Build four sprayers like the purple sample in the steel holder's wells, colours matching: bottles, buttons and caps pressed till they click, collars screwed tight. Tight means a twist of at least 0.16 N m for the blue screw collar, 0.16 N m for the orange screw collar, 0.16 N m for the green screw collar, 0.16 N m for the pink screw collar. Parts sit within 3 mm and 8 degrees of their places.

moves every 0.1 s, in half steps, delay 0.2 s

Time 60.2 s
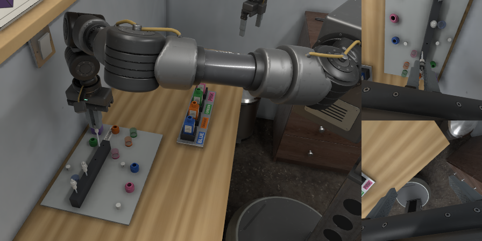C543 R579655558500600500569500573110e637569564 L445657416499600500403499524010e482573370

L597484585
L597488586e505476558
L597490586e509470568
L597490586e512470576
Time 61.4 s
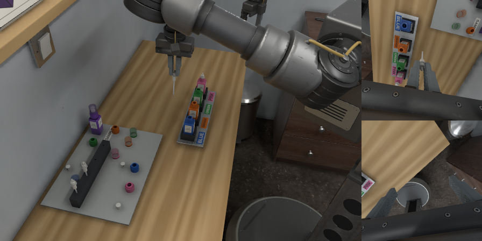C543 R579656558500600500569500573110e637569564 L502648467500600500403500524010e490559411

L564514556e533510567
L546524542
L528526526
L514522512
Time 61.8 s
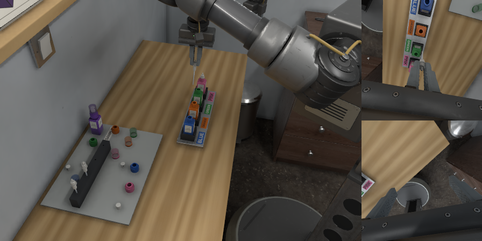C543 R579656558500600500569500573110e637569564 L520649483500600500403500524010e499560430

L505516504
L502508501
hold
hold
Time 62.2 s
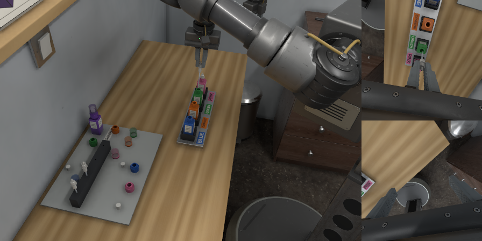C543 R579656558500600500569500573110e637569564 L522653485500600500403500524010e499562433

L500520500
L500542500
L500560500
L500566500
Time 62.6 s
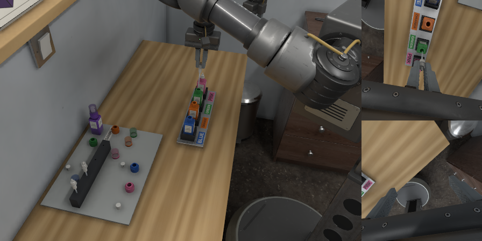C543 R579656558500600500569500573110e637569564 L523654485500600500403500524010e499563433

L501566498
L501562498e501536513
L500548500e501526509
L500536500e500526506
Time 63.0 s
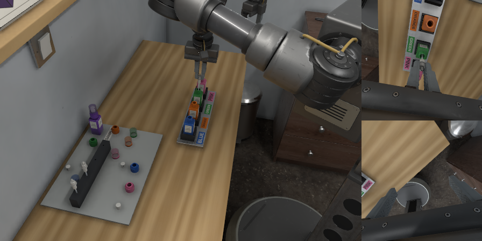C543 R579656558500600500569500573110e637569564 L523669485500600500403500524010e498574436

L500530500
L500526500
L500516500
hold
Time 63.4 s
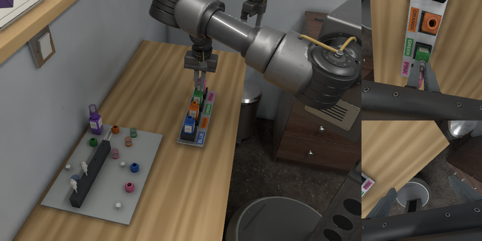C543 R579656558500600500569500573110e637569564 L523676485500600500403500524010e498578437

hold
L500500500500500500520
L500500500
hold
hold
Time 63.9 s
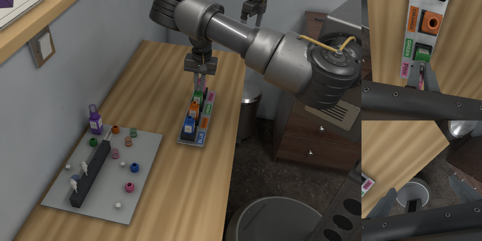C543 R579656558500600500569500573110e637569564 L523678485500600500403500524010e498579437

hold
hold
L500496500
L500478500
L499458497
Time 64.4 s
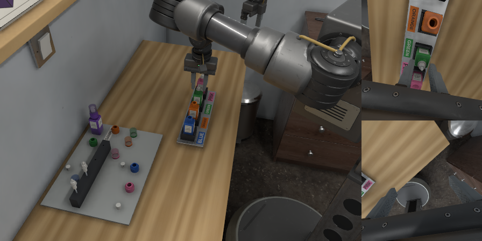C543 R579656558500600500569500573110e637569564 L523678485500600500403500524030e498579437

L493446491
L480446479
L458458455
L433474432e461472422
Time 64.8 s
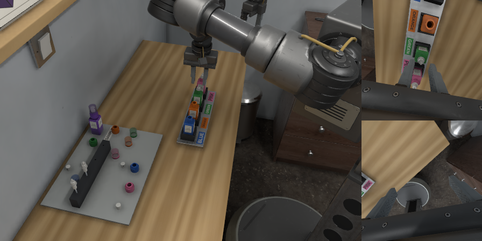C543 R579656558500600500569500573110e637569564 L522670484500600500403500524030e498575436

L415490412e455480404
L409498405
L408500402
L408502402
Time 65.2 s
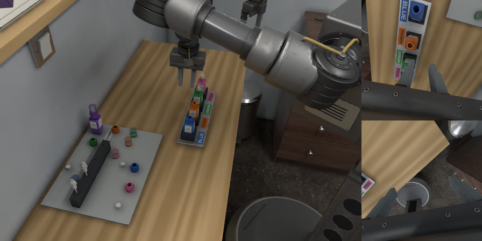C543 R579656558500600500569500573110e637569564 L508665470500600500403500524030e491569421

L407504404
L407504404e481502397
L407504404e489502405
L407504404e493502405
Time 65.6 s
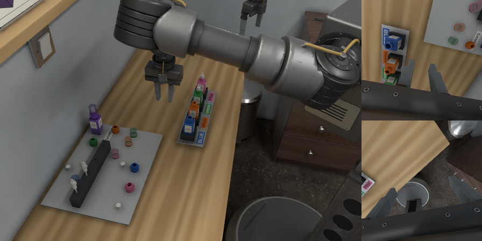C543 R579656558500600500569500573110e637569564 L489666451500600500403500524030e483570398

L407504404e497508410
L407502404e501508423
L408504402
L407504404e503522434
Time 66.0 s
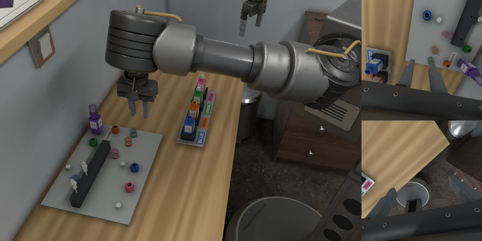C543 R579656558500600500569500573110e637569564 L468667429500600500403500524030e481571375

L409504405e504524443
L411504406
L417506412
L427508425
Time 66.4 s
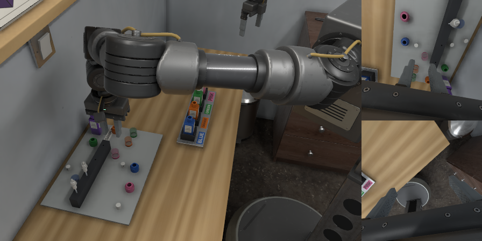C543 R579656558500600500569500573110e637569564 L450667410501600501403500524030e482575363

L442512440
L456514454e498524495
L471516471e497520501
L484514485
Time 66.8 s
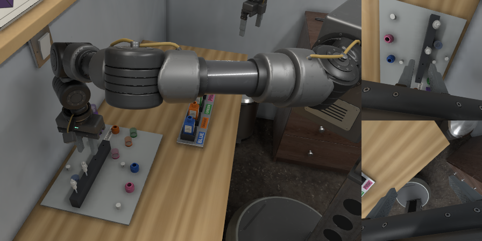C543 R579656558500600500569500573110e637569564 L438669398500600500403500524030e482577361

L495510496
L500502500
hold
hold
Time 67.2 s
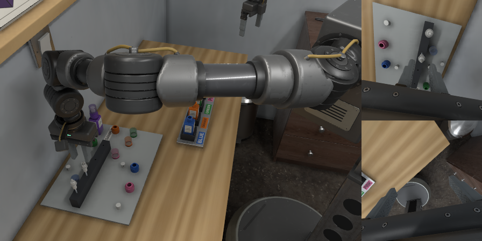C543 R579656558500600500569500573110e637569564 L435672395500600500403500524030e482580362

hold
L500520500
L500540500
L500546500e496532505
L499536502e497528503
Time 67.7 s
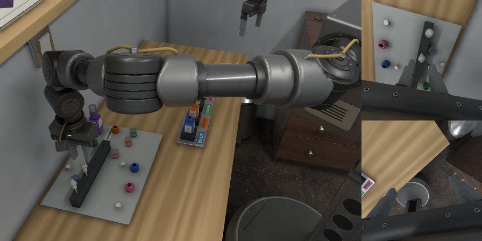C543 R579656558500600500569500573110e637569564 L435673395500600500403500524030e482581362

L500520500e499520502
Le500506500
L503500499
hold
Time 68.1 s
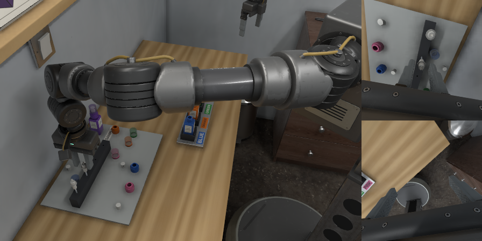C543 R579656558500600500569500573110e637569564 L435680395500600500403500524030e481586363

hold
L500500500500500500470
hold
hold
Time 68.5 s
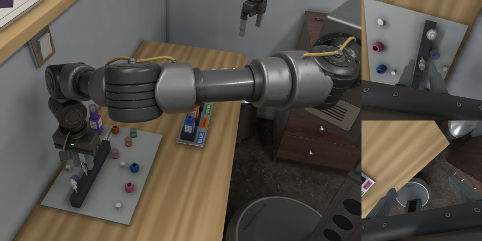C543 R579656558500600500569500573110e637569564 L435680395500600500403500524030e481586362

hold
hold
L500500500
L500488500
L500468500
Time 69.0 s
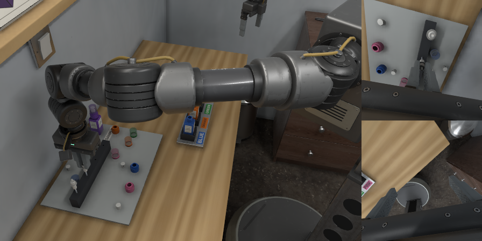C543 R579656558500600500569500573110e637569564 L435680395500600500403500524010e481586363

L500442500
L500418500
L507414505
L517428516
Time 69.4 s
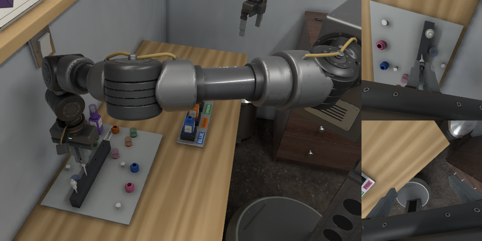C543 R579656558500600500569500573110e637569564 L435672395500600500403500524010e482583361

L539448533
L563464553e506470496
L584474570e505466504
L594480581e502470516
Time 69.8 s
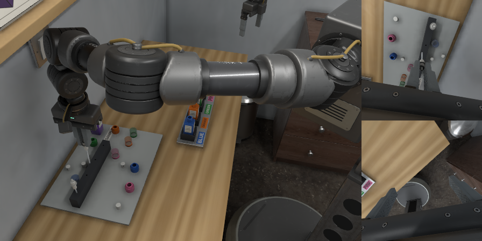C543 R579656558500600500569500573110e637569564 L440659400500600500403500524010e483577359

L600486584e498478525
L599490585e498474538
L597490585e498472549
L599490585e496478557
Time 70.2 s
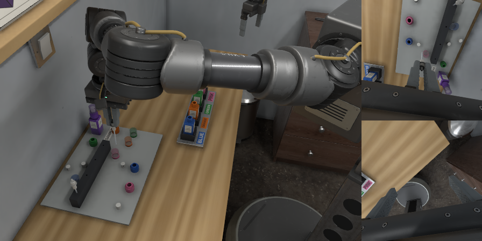C543 R579656558500600500569500572110e637569564 L459655415499600500403499524010e483571361

L599490585e496482568
L601490586e498482575
L599492585e502480585
L599492585
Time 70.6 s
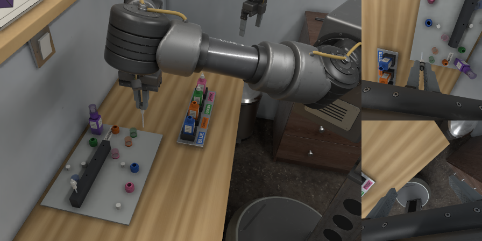C543 R579655558500600500569500573110e637569564 L481653434499600500403499524010e483565376

L597490585
L596490582
L592494576
L582498570
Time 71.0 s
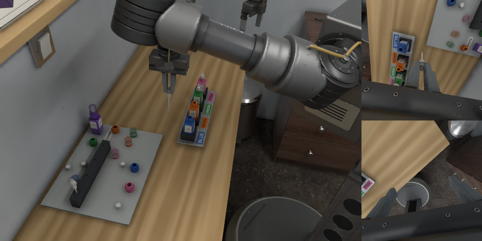C543 R579656558500600500569500573110e637569564 L498651449499600500403499524010e484562391

L567502557e523492576
L555506546
L539510531
L521512517
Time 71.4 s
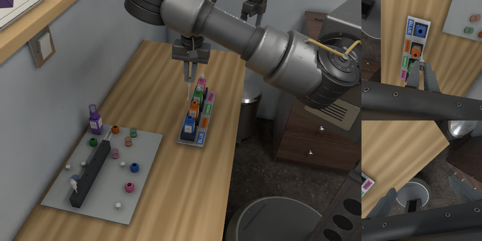C543 R579656558500600500569500573110e637569564 L515651463500600500403500524010e489561412

L510510508
hold
hold
hold
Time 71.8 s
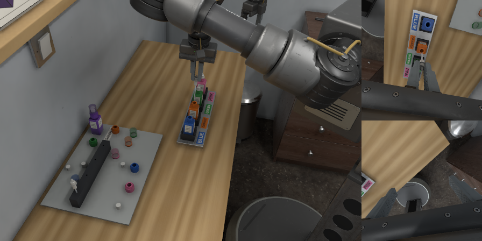C543 R579656558500600500569500573110e637569564 L518653466500600500403500524010e490562416

L500520500
L498542499
L498562499
L498566499
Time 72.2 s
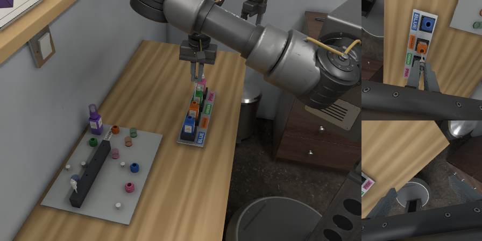C543 R579656558500600500569500573110e637569564 L518657466500600500403500524010e490565417

L500566500
L502560501
L500548500e500528511
L500538500
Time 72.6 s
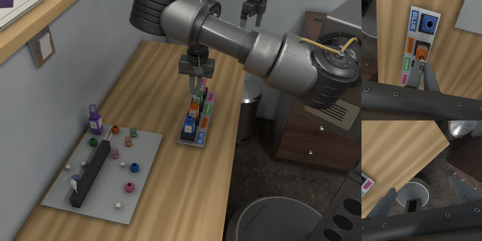C543 R579656558500600500569500573110e637569564 L518669466500600500403500524010e489572419

L500530500
L501526498
L500516500
hold
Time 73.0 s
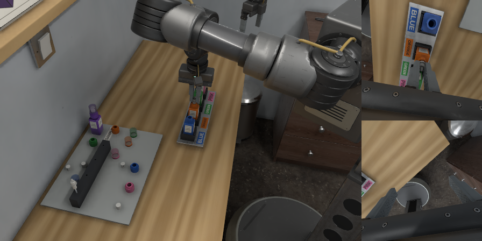C543 R579656558500600500569500573110e637569564 L518677466500600500403500524010e488579421

hold
hold
L501500498500500500520
hold
hold
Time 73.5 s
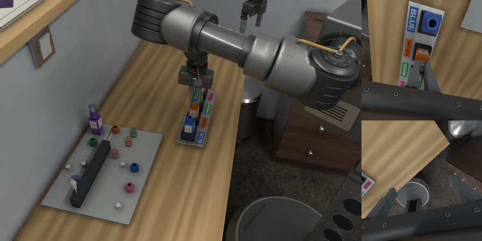C543 R579656558500600500569500573110e637569564 L518678466500600500403500524010e488579421

L500500500
L500488500
L500468500
L497450497
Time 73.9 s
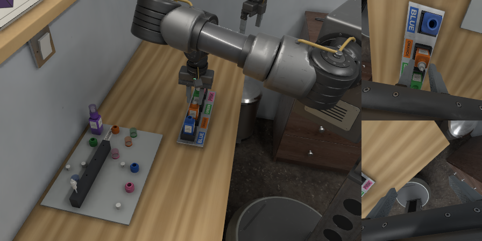C543 R579656558500600500569500573110e637569564 L518678466500600500403500524030e488579421

L489444489
L471452471
L446468448
L426484427e474484405
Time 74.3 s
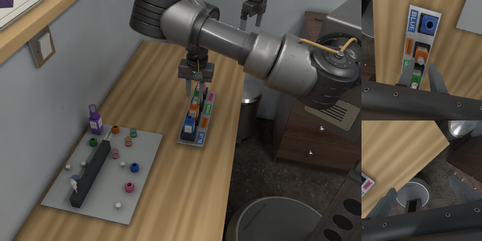C543 R579656558500600500569500573110e637569564 L517670465500600500403500524030e488574418

L412494413
L407498409
L408502407
L407502409e492506391
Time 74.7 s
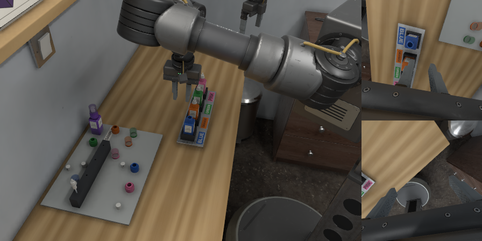C543 R579656558500600500569500573110e637569564 L503665452500600500403500524030e483570400

L407504409e498506398
L407504409e503510406
L406504406e507510412
L406504406
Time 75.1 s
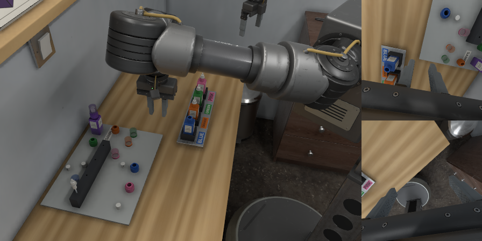C543 R579656558500600500569500573110e637569564 L485666434500600500403500524030e481572378

L407504409
L407504409
L407504409
L407504409e508504469
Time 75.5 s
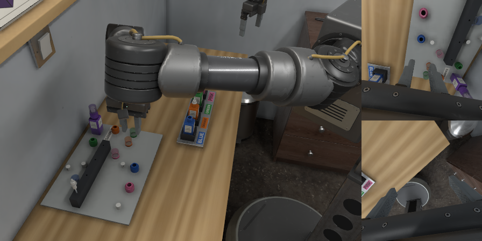C543 R579656558500600500569500573110e637569564 L466666415500600501403500524030e483575361

L409504409
L413504415
L421506423
L433510436e494520509
